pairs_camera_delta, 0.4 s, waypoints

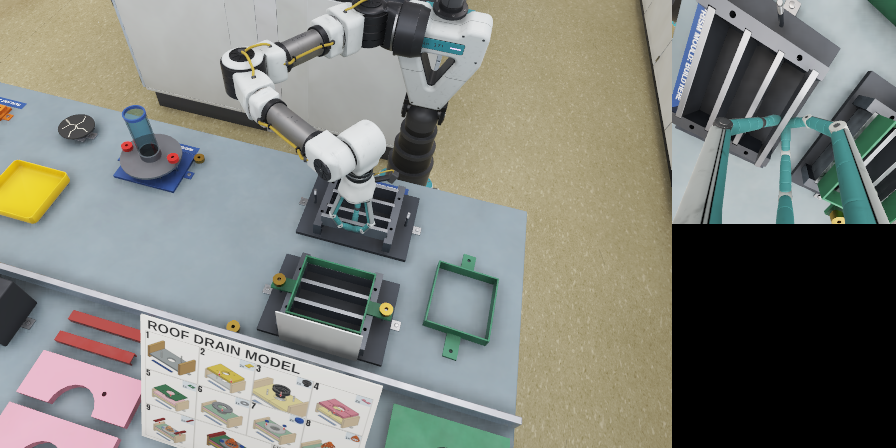R 42 5 1145, -2 55 84, -27 80 -53, 4, tips 0 -12 198, 4 5 196, -4 5 196. Base. Camera 1861, 5 -56 -83

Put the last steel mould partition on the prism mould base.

position x=+0 y=+12 z=+17 grip=+27 thumb thumb_x=+0 thumb_y=+25 thumb_z=-11 index index_x=-25 index_y=-18 index_z=-15 middle middle_x=+26 middle_y=-18 middle_z=-15 | base forward=+0 left=+0 turn_left=+0.0
